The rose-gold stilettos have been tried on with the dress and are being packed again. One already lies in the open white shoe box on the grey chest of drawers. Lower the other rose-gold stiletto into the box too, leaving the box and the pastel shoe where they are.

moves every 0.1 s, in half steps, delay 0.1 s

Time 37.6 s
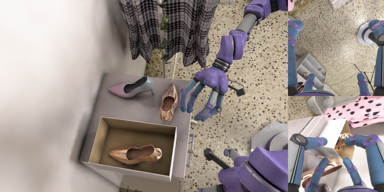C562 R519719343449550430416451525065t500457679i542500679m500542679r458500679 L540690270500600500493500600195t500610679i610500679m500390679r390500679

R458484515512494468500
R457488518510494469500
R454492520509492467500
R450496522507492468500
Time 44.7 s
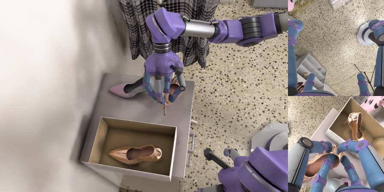C562 R491708355496583445406515529038t500472678i522499676m499530677r491500678 L540690270500600500493500600195t500610679i610500679m500390679r390500679

R431444491506540503500
R431446484505540504500
R432450474503542505500
R434456469503542505500i473502485r534498473
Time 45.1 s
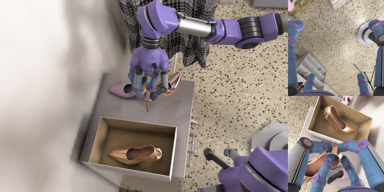C562 R476696353481585451418514555038t500472677i522500676m499530678r491500678 L540690269500600500493500600195t500610679i610500679m500390679r390500679

R436462460503540505500
R437468453501540506500
R441474449502542508500
R442478446500542509500
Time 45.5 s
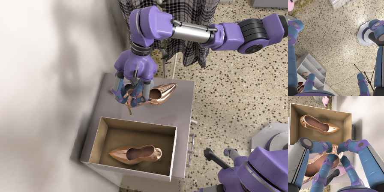C562 R461689345466585459437512577038t500472677i522500676m499530678r491500678 L540690270500600500493500600195t500610679i610500679m500390679r390500679

R444482442501540511500
R447488443501538511500
R455492445501536511500i474502485r534498472
R462496453501534513500
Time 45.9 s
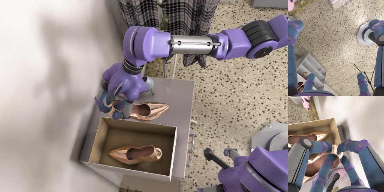C562 R449686334451583471461509592038t500472677i522500676m499530678r491500678 L540690269500600500493500600195t500610679i610500679m500390679r390500679

R469502458501530513500
R476508465501524511500t499521488i475503486
R482512473500520509500
R488516479501514506500
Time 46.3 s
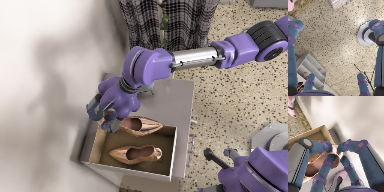C562 R443687327441579482479507598038t500472677i522500676m499530678r491500678 L540690269500600500493500600195t500610679i610500679m500390679r390500679

R495514487502508503500
hold
Rt499521488m501469481r535497471
hold
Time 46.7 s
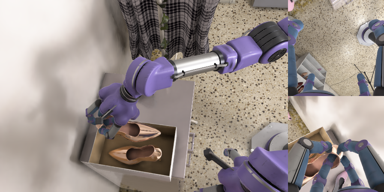C562 R442689325438577486485506599038t500472677i522500676m499530678r491500678 L540690269500600500493500600195t500610679i610500679m500390679r390500679

R500502500
R500512500499502498500
R499526503498502497500t499521488i476503487r535497472
R497540502499502498500
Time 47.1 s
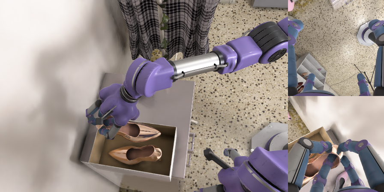C562 R442691325438577486485506599038t500472677i522500676m499530677r491500678 L540690270500600500493500600195t500610679i610500679m500390679r390500679

R491546500501502502500
R492550498505502504500
R493548499508502507500
R501548502509504504500
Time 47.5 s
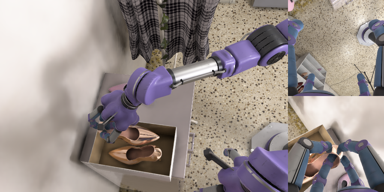C562 R440701325437577488487504599038t500472677i522500676m499530677r491500678 L540690269500600500493500600195t500610679i610500679m500390679r390500679

R508548502509508500500
R519544501506508494500t499521488i477503488r535497471
R528540500505506488500
R526540506501506486500t499521488m501468481
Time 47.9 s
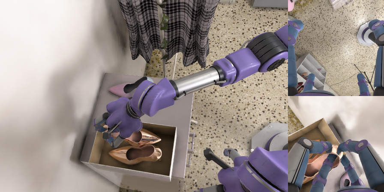C562 R442711326437578495491499600038t500472677i522500676m499530677r491500678 L540690269500600500493500600195t500610679i610500679m500390679r390500679

R521540509494506485500t499521488
R514544513487502485500t499521488
R507544517483498487500t499521488
R502540515483496491500t499521488i477504489
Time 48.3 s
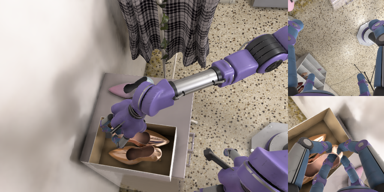C562 R446720328445583492494505600038t500472677i522500676m499530677r491500678 L540690269500600500493500600195t500610679i610500679m500390679r390500679

R497532511488496495500t499521488r536497470
R499526505494498497500t498521488
R501520502496498498500t498521488
R501518502t498521488r536496470
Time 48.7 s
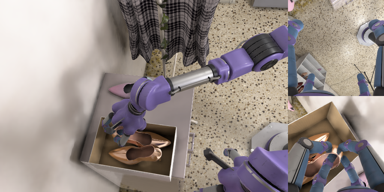C562 R446727329448584485492513599038t500472677i522500677m499530678r491500678 L540690269500600500493500600195t500610679i610500679m500390679r390500679

R501516502t498521488
R500510500t498521488i478504489
Rt498521488
Rt498521488
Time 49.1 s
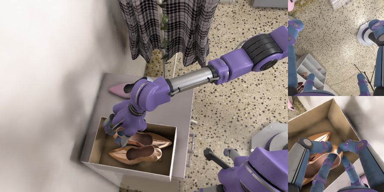C562 R446730329448584484492513599038t500472677i522500677m499530678r491500678 L540690270500600500493500600195t500610679i610500679m500390679r390500679

Rt498521488
R500500500501500502500t499516491i483503491m501475486r529497478
Rt500506498i494501498m500491497r510499494
Rt500499500i501500500m500501500r499500500
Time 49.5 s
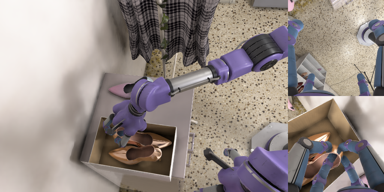C562 R446730329448584484491513599039t500472678i522500677m499530678r491500678 L540690270500600500493500600195t500610679i610500679m500390679r390500679

Rt500497500i503500500m500503500r497500500
Rt500495499i505500500m500504499r496500499
Rt500482500i520500501m501517500r470500499
Rt500485501i519500501r464500499
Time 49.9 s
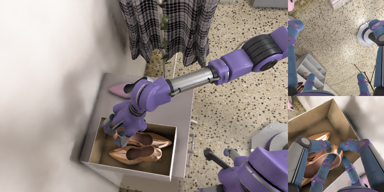C562 R446730329448584485491513599048t500467677i527500677m499534678r486500678 L540690270500600500493500600195t500610679i610500679m500390679r390500679

Rt500494501i514500501m501508501r472500500
Ri505500501m500499501r489500501
hold
Rr501500501
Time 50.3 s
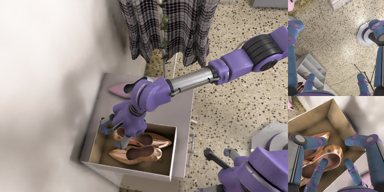C562 R446730329448584485491513599069t500457679i543500679m500545679r455500678 L540690269500600500493500600195t500610679i610500679m500390679r390500679

R504496502
R508488502
R514474504
R519458505
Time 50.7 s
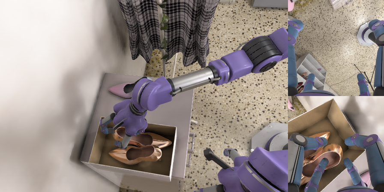C562 R447728329448584485491513599068t500457679i544500679m500544679r456500679 L540690270500600500493500600195t500610679i610500679m500390679r390500679

R526440508
R531432510501500497500
R533430509
R532434507
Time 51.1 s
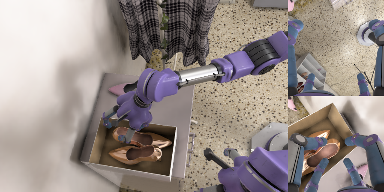C562 R453715331448584485491513599067t500457679i544500679m500544679r456500679 L540690270500600500493500600195t500610679i610500679m500390679r390500679

R527444507501500497500
R522454506
R516464504
R514472504
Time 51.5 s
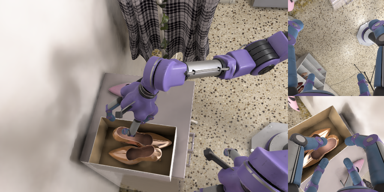C562 R458704333448584485491513599067t500457679i544500679m500544679r456500679 L540690270500600500493500600195t500610679i610500679m500390679r390500679

R508484502502502499500
hold
hold
hold
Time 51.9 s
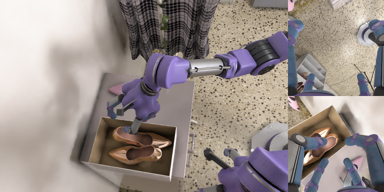C562 R460701333448584486492512599067t500457679i544500679m500544679r456500679 L540690269500600500493500600195t500610679i610500679m500390679r390500679

hold
hold
hold
hold
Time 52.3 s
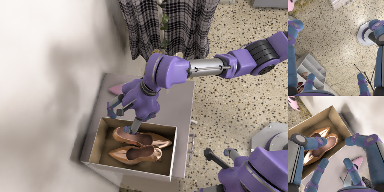C562 R460701333448585486492512599067t500457679i544500679m500544679r456500679 L540690269500600500493500600195t500610679i610500679m500390679r390500679

hold
hold
hold
hold
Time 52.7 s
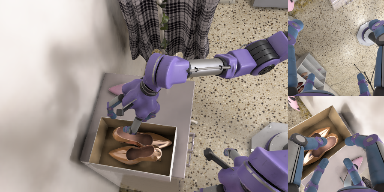C562 R460701333448585486492512599067t500457679i544500679m500544679r456500679 L540690270500600500493500600195t500610679i610500679m500390679r390500679

done
